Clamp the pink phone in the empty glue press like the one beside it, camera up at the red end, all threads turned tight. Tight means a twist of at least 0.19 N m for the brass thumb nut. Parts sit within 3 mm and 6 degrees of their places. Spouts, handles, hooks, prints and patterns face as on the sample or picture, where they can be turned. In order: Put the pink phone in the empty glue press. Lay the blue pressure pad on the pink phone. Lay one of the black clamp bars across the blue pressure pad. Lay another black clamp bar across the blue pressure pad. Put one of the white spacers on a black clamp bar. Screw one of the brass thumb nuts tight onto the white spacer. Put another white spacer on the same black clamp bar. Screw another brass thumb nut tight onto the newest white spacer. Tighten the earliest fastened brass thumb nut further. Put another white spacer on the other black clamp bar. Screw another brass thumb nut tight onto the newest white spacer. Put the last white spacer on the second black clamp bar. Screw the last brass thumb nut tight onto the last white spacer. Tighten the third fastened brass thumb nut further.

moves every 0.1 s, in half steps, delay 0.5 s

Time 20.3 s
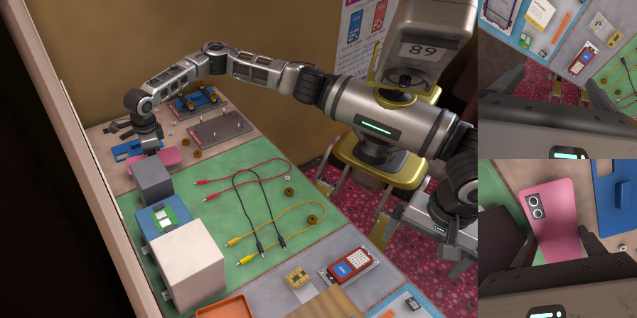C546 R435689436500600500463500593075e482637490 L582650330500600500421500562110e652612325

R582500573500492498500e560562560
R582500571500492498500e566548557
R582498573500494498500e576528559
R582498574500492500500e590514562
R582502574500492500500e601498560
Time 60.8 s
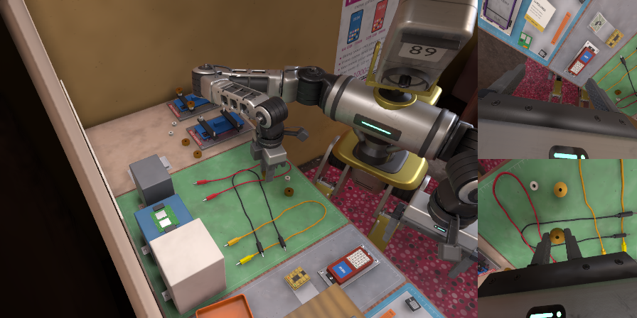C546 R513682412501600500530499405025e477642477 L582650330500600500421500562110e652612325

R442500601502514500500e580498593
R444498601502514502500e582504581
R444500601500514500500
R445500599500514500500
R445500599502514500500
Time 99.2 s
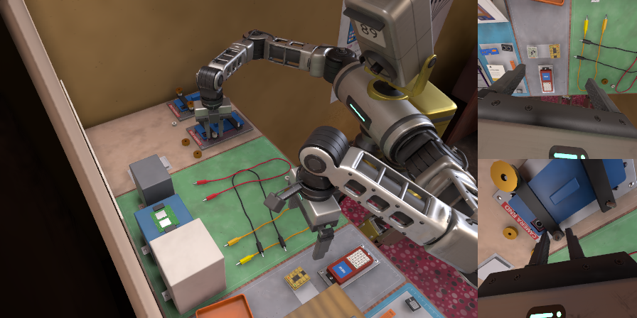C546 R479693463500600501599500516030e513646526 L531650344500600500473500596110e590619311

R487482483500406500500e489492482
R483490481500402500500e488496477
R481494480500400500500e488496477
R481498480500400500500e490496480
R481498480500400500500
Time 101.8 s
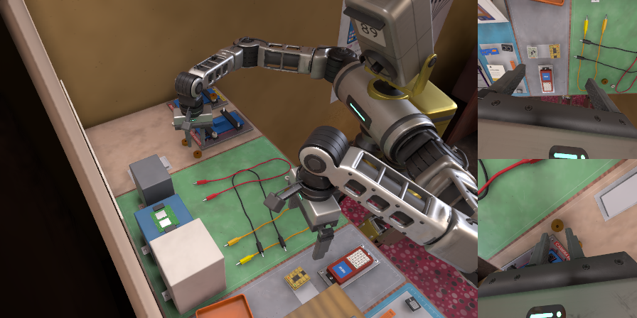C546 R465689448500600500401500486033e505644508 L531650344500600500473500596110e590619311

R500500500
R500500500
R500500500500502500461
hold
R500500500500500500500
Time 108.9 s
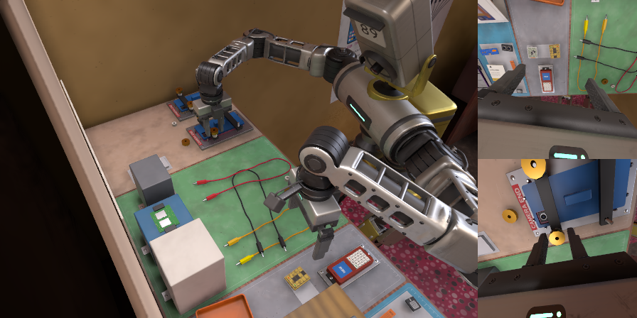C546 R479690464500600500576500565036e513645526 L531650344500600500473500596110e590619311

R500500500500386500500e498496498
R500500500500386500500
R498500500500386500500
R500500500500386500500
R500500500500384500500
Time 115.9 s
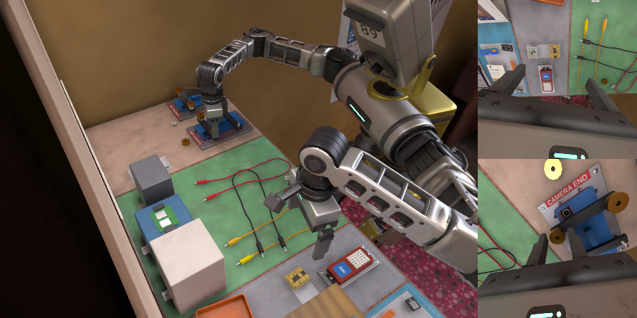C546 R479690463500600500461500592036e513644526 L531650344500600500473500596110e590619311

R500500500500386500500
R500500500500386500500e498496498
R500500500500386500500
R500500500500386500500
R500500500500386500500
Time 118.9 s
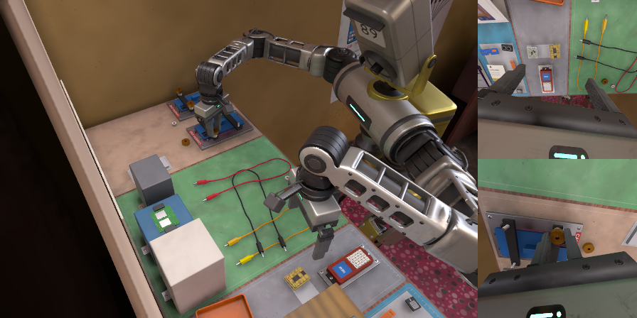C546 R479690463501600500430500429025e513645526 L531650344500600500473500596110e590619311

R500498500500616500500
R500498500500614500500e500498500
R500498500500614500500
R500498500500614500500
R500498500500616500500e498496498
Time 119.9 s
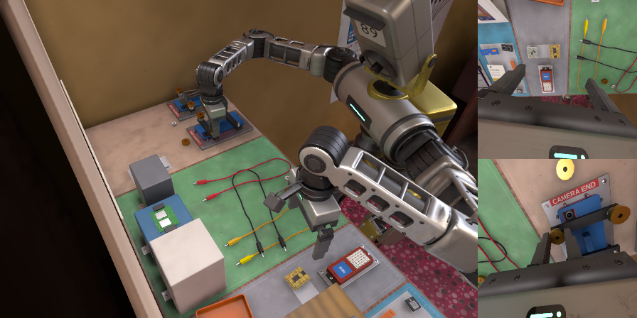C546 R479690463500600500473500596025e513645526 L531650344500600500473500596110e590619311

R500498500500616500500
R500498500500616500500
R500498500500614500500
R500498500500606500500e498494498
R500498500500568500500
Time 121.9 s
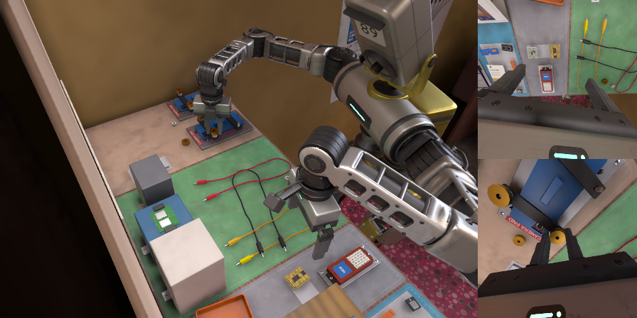C546 R478689463500600500600500508036e513644526 L531650344500600500473500596110e590619311

R500500500500386500500
R500500500500386500500
R500500500500386500500e500500500
R500500500500386500500
R500500500500386500500
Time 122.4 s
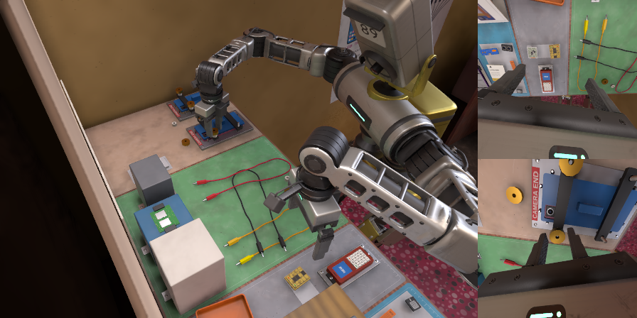C546 R479689464500600500542500591036e513644526 L531650344500600500473500596110e590619311

R500500500500386500500e500494502
R500500500500386500500
R500500500500386500500
R500500500500384500500
R500500500500384500500
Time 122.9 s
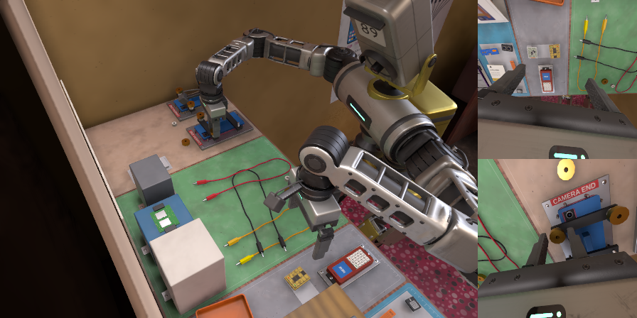C546 R479689463500600500452500588036e513644526 L531650344500600500473500596110e590619311

R500500500500386500500e498496498
R500500500500386500500
R500500500500386502500
R500502500500386500500
R500500500500386500500
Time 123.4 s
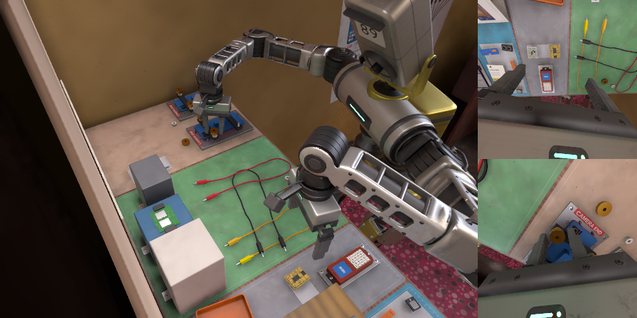C546 R479689463501600500400501502036e513644526 L531650344500600500473500596110e590619311

R500500500500386500500e498496498
R500500500500384500500
R500500500500384500500
R500500500500386500500
R500500500500386500500e501494504
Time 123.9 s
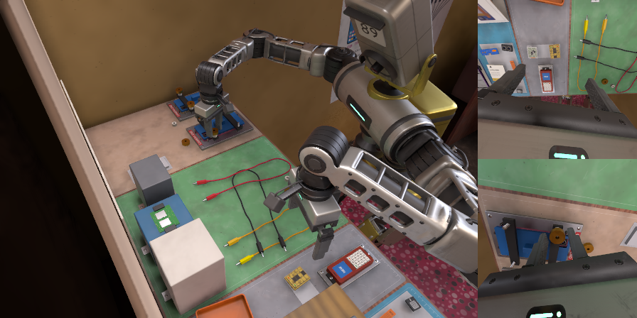C546 R479690463501600500448500415036e513644526 L531650344500600500473500596110e590619311

R500500500500394500500
R500498500500432500500
R500500500500474500500
hold
hold
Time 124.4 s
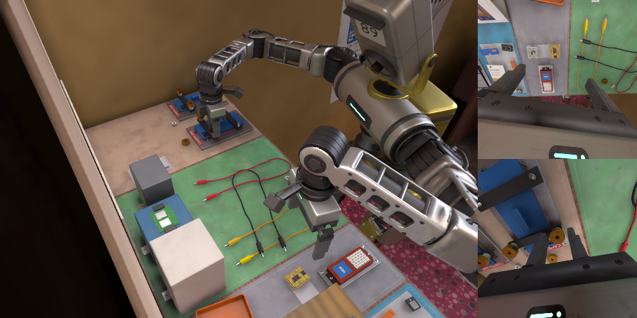C546 R479690463500600500548500412036e513645526 L531650344500600500473500596110e590619311

hold
hold
hold
R500502500
hold
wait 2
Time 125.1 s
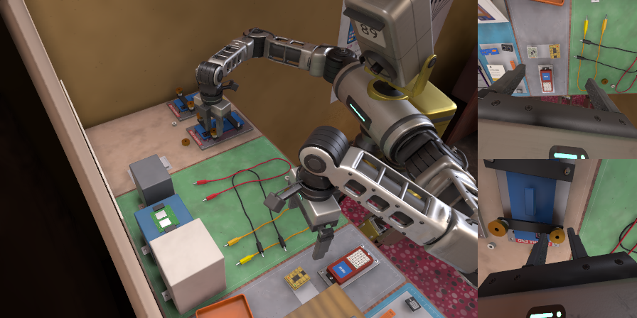C546 R479690463500600500579500438036e513644526 L531650344500600500473500596110e590619311

R500500500500546500464
R500500500500592500500
R500500500500612500500
R500500500500614500500
R500500500500616500500e500496500
R500500500500614500500
R500500500500614500500
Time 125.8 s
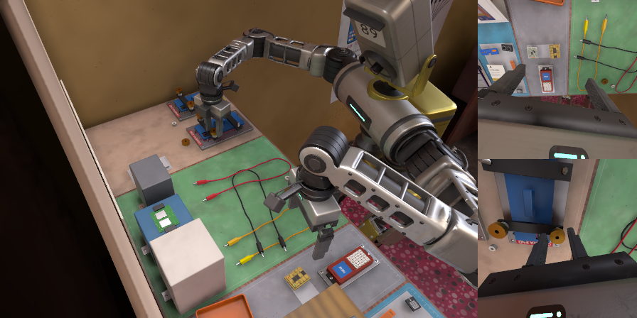C546 R479690463500600500563500423025e513644526 L531650344500600500473500596110e590619311

R500500500500614500500
R500500500500616500500e500496502
R500500500500616500500
R500500500500614500500
R500500500500614500500
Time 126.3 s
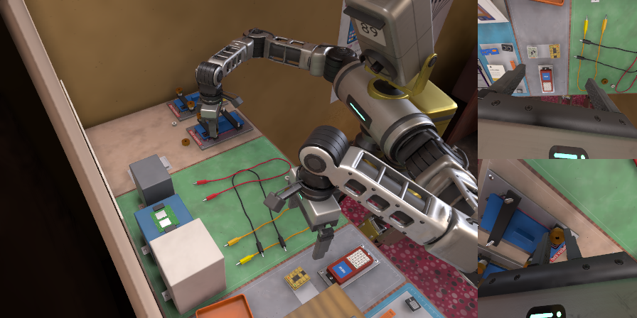C546 R479690464501600500465500406025e513644526 L531650344500600500473500596110e591619311

R500500500500614500500
R500498500500614500500e500494500
R500498500500614500500
R500498500500616500500
R500498500500616500500
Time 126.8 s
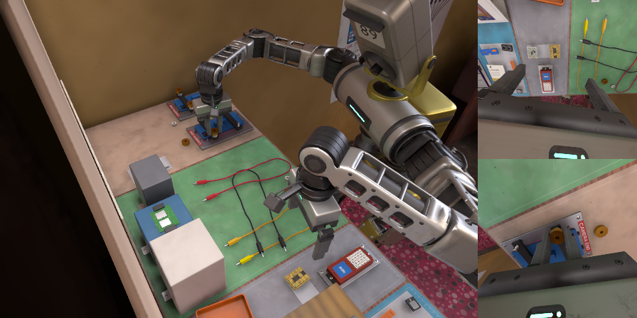C546 R479690464501600500401500483025e513645526 L531650344500600500473500596110e590619311

R500498500500614500500
R500498500500614500500e498496498
R500498500500614500500
R500498500500614500500
R500498500500614500500e498498498
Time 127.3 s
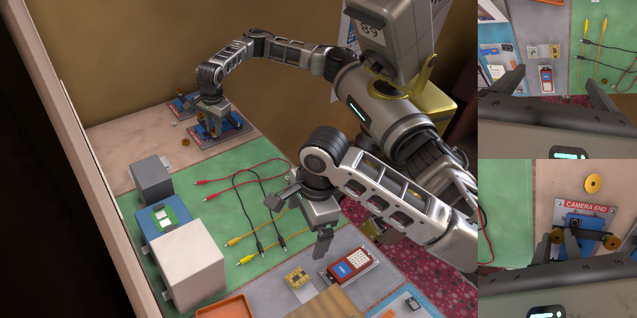C546 R479690464500600500428500570025e513644526 L531650344500600500473500596110e590619311

R500498500500616500500
R500498500500616500500
R500498500500614500500e498494500
R500498500500614500500
R500498500500614500500
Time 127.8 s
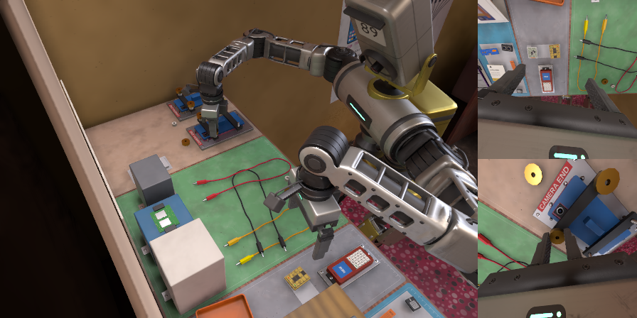C546 R479690463500600500524500597025e513645526 L531650344500600500473500596110e590619311

R500498500500608500500
R500498500500568500500
R500498500500526500500
hold
hold
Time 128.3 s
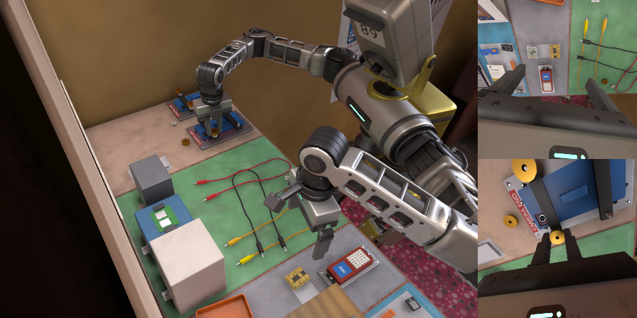C546 R479690463500600500596500527025e513644526 L531650344500600500473500596110e590619311

hold
hold
R500496500
hold
hold
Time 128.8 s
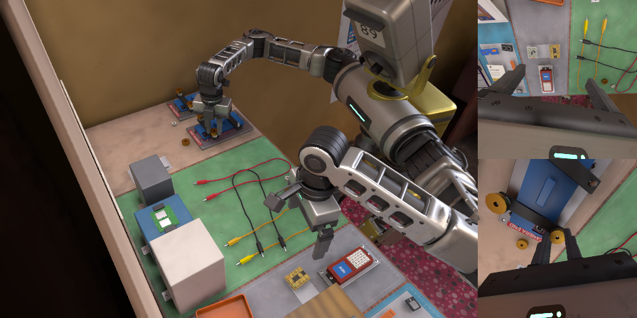C546 R479690463500600500597500476025e513644526 L531650344500600500473500596110e590619311

R500496500500454500511
R500496500500408500500e500494500
R500496500500388500500
R502500500500386498500
R502502500500384498500
R500500500500384500500
R500502500500386500500e500494502
R500502500500386500500
R500500500500386500500
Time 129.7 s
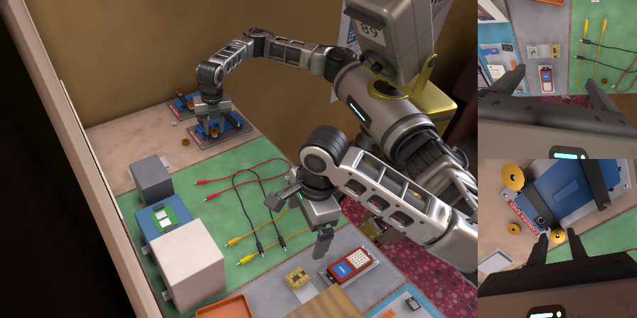C546 R479689463500600500592500538036e513644526 L531650344500600500473500596110e590619311

R500500500500386500500
R500500500500386500500
R500500500500386500500
R500500500500386500500e498494498
R500500500500386500500
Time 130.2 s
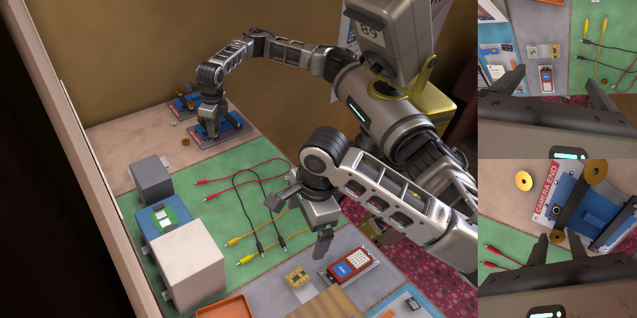C546 R479689463500600500512500599036e513644526 L531650344500600500473500596110e590619311

R500498500500386500500
R500500500500386500500
R500500500500386500500
R500500500500386500500e498496498
R500500500500386500500
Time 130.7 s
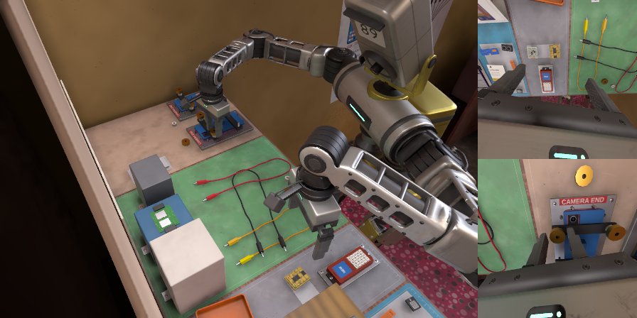C546 R479690463500600500421500561036e513644526 L531650344500600500473500596110e590619311

R500500500500386502500
R500500500500384502500
R500500500500392500500
R500500500500432500500
R500500500500474500500e500492502
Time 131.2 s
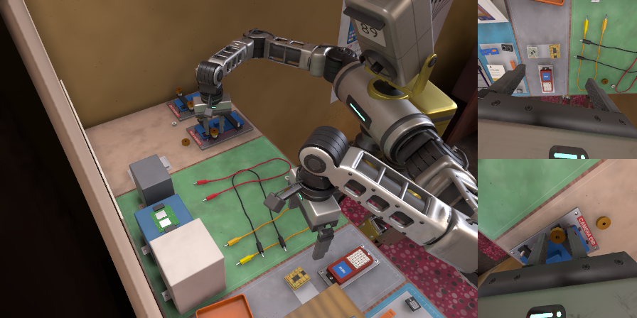C546 R479689463501600500407501462036e513644526 L531650344500600500473500596110e590619311

hold
hold
R500500500500546500464
R500500500500592500500
R500502500500610500500
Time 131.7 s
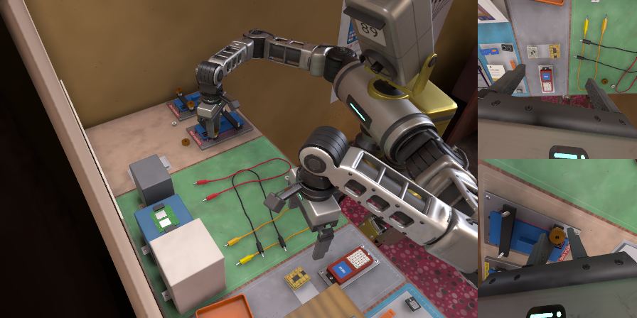C546 R479689463500600500465500406036e513644526 L531650344500600500473500596110e590619311

R500500500500610500500
R500500500500610500500e500496500
R500500500500612500500
R500500500500612500500
R500500500500610500500
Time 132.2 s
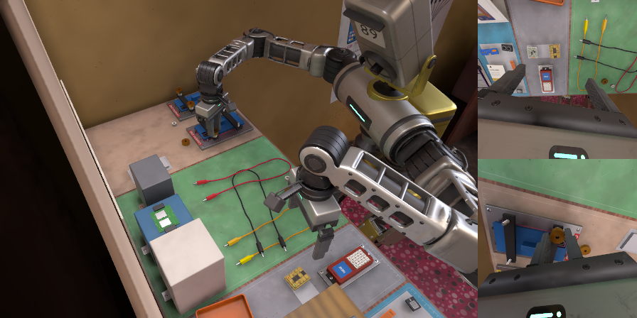C546 R479689463500600500438500422026e513644526 L531650344500600500473500596110e590619311

R500500500500610500500e498498498
R500500500500612500500
R500500500500612500500
R502500500500610500500
R502500500500610500500e500494502
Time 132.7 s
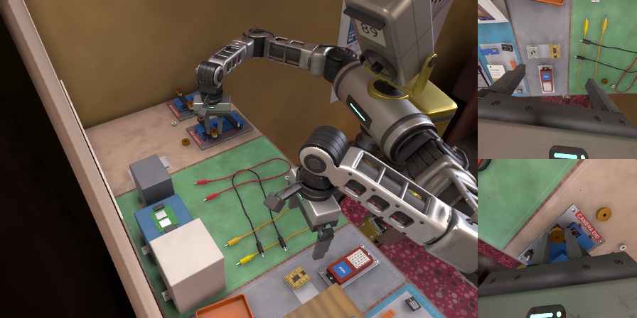C546 R479689463500600500402500521026e513644526 L531650344500600500473500596110e590619311

R502500500500610500500
R502500500500612500500
R502500500500608500500
R502500500498582500500
R502500500498550500500
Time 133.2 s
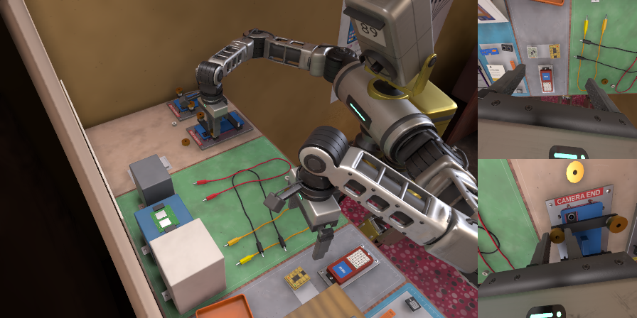C546 R478689463500600500457500590026e513645526 L531650344500600500473500596110e590619311

R502500498498526500500
hold
hold
R500500500500504500512
hold
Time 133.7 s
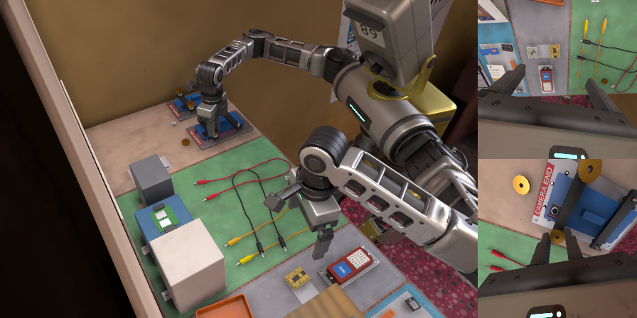C546 R478689464500600500548500588026e513644526 L531650344500600500473500596110e590619311

R500500500
hold
R500496500
R500482500
R500466500498492500500
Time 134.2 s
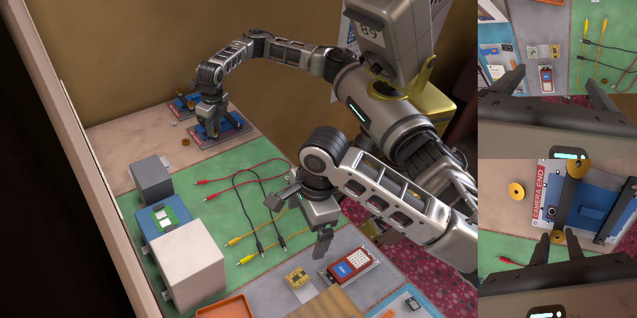C546 R479690464500600501554499584039e513644526 L531650344500600500473500596110e590619311

R497462506498460500500e500482500
R493466513500424500500e502482502
R488474520500408500500e505488507
R485484526500404500500e506494509
R482490531500404500500e508498512
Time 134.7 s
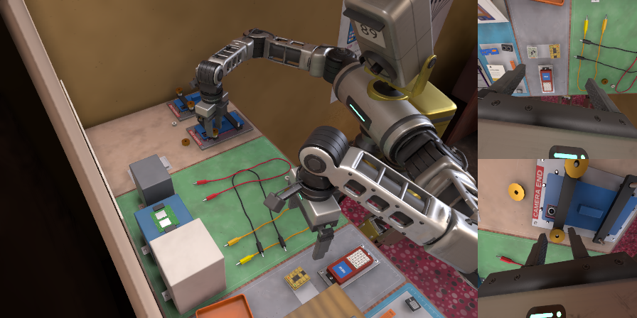C546 R479687464500600500554500584038e513643526 L531650344500600500473500596110e590619311

R480492533500404500500e508498512
R480496533500404502500
R482500533502404502500
R482502531502404500500
R480502531500404500500
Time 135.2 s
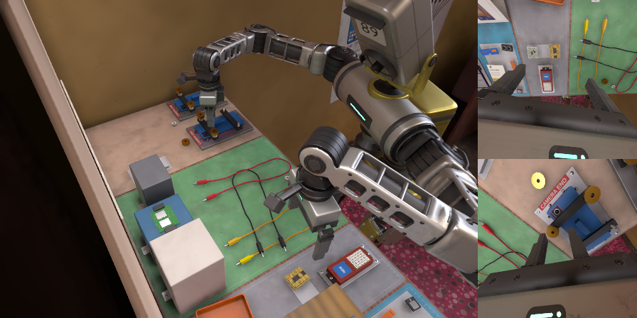C546 R476680467500600500494500600038e514641527 L531651344500600500473500596110e591619311

R482504533500404500500
R482508533500404500500e508498510
R482514529502404500500
R485516526500406502500
R491520517500420502500
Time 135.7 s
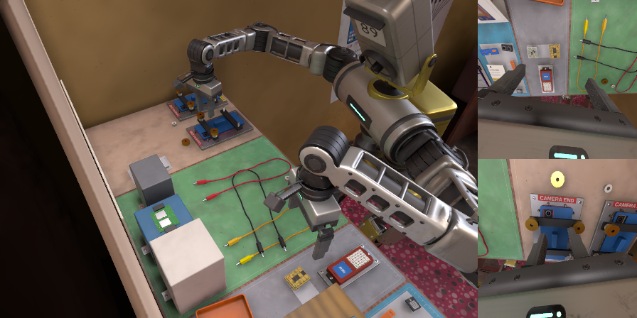C546 R471679477500600500415500552038e516641531 L531650344500600500473500596110e590619311

R495520507500438500500
R498514500500464500500
hold
hold
hold
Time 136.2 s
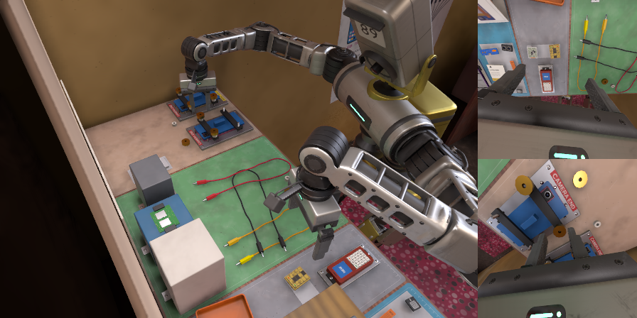C546 R466682485500600499405500470038e518642533 L531650344500600500473500596110e590619311

hold
hold
R500502500
hold
hold
hold
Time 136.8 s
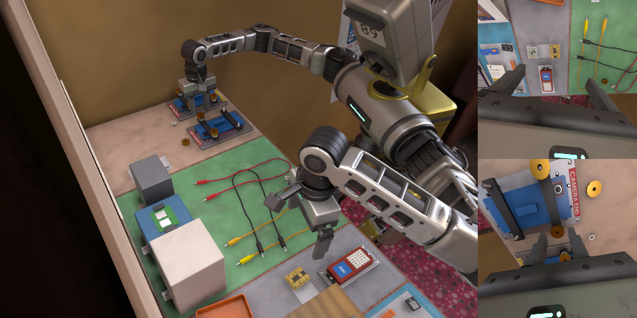C546 R466685485500600499414500450038e518643533 L531650344500600500473500596110e590619311

R500508500
R500516500
R500524500502498500500
R500524500
R500514500
hold
R500500500
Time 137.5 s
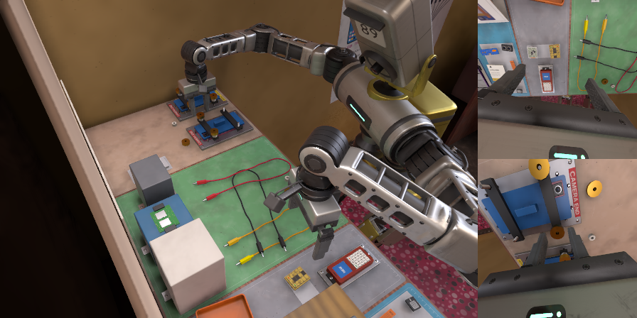C546 R466687485500600499414500450038e518644533 L531650344500600500473500596110e590619311

hold
R500500500500508500462
R500500500498544500500
R500500500498582500500e502496502
R500500500500600500500
R500500500500604500500
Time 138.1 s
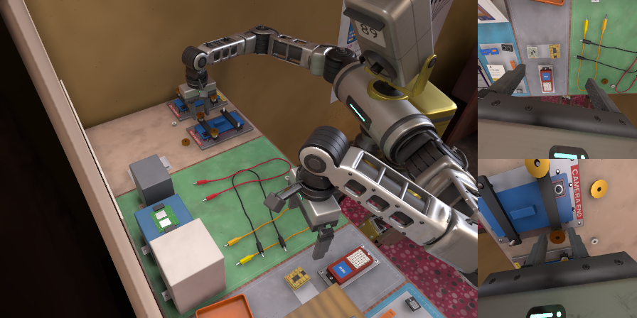C546 R466690485500600500414500449038e518645533 L531650344500600500473500596110e590619311

R500500500500606500500
R500500500500606500500e500500500
R500500500498606500500
R502500500498606500500
R502500500498606500500e503496505
